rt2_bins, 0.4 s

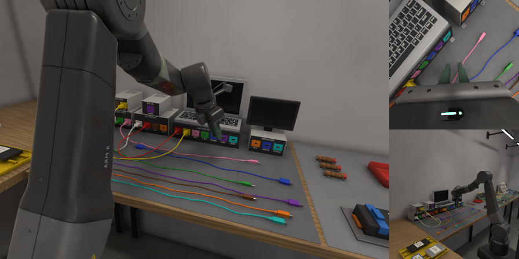R 645 43 85, 38 -20 -90, -48 -88 0, 18. Base. Camera 27 -227 392, 79 46 -40, 53 -85 6

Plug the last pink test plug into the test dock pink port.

0 141 82 126 128 128 73 214 128 128 128
